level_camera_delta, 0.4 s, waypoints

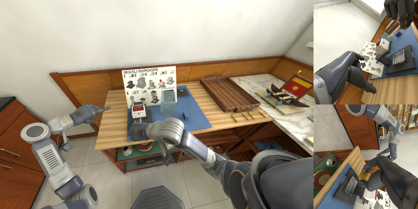R -84 473 264, -12 79 60, -98 0 -19, 24, tips 15 26 124, 24 62 125, 6 67 126, -10 43 56, -22 42 51. L -296 443 356, 22 76 61, -70 56 -45, 69, tips 15 10 124, 15 -103 125, 6 -44 74, -10 -40 66, -21 -39 59. Base. Camera 654, 0 71 70, 100 0 0

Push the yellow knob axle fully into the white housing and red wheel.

R500500500500500500485t499521494i499494498m499484493r500499500l501499501 L500500500500500500499t500500501i500500500m500500500r500500500l500500500 B500500500
